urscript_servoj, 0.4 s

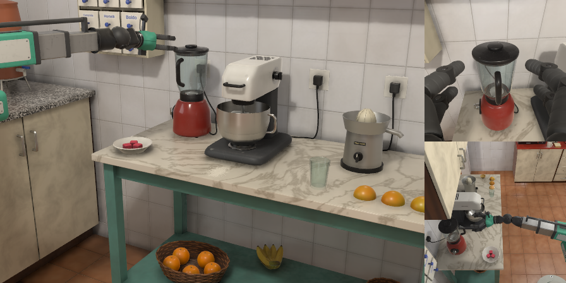R joints -73 83 87 55 -18 33, 247 864 412, 4 98 -17, 100 -4 0, 75, tips 19 -45 147, 18 45 147, -18 60 145, -18 -61 145. Torso joints 925. Camera 1345 -744 658, -46 83 -31, 88 48 0
servoj([-1.2769, 0.083, 0.087, 0.9686, -0.3093, 0.5818])
rq_move(104)
set_thumb([0.019, -0.045, 0.147])
set_index([0.018, 0.045, 0.147])
set_middle([-0.018, 0.060, 0.145])
set_ring([-0.018, -0.061, 0.145])
set_torso([0.925])

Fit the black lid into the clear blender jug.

servoj([-1.2717, 0.078, 0.081, 0.9764, -0.3143, 0.5740])
rq_move(103)
set_index([0.018, 0.046, 0.147])
set_ring([-0.018, -0.060, 0.145])
